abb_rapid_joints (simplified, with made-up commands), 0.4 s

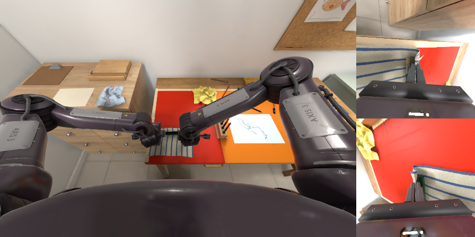R joints 93 11 -128 111 -58 -45 97, 449 -46 799, 58 0 -82, -82 0 -58, 2. L joints 77 37 -112 117 -54 -56 69, 448 112 797, 57 1 -82, 82 1 57, 2. Torso joints 710. Base. Head 0 56. Camera 127 1 1409, 56 0 -83, 0 -100 0
T_ROB_R: MoveAbsJ [92.8,11.5,-127.5,110.8,-58.2,-44.9,96.9], v10, fine, tool0;
T_ROB_R: g_MoveTo 2.1;
T_ROB_L: MoveAbsJ [77.4,37.4,-112.4,116.9,-54.3,-56.0,69.0], v10, fine, tool0;
T_ROB_L: g_MoveTo 2.0;
Set_torso [710.1];
Set_base [0.0,0.0,0.0];
Set_head [0.0,56.0];

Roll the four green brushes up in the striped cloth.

T_ROB_R: MoveAbsJ [89.7,8.3,-128.9,111.6,-63.1,-53.9,104.3], v40, fine, tool0;
T_ROB_R: g_MoveTo 3.4;
T_ROB_L: MoveAbsJ [77.6,37.1,-119.1,119.5,-44.1,-65.5,65.5], v80, fine, tool0;
T_ROB_L: g_MoveTo 3.0;
Set_base [0.0,0.3,0.0];
Set_head [-0.1,56.0];
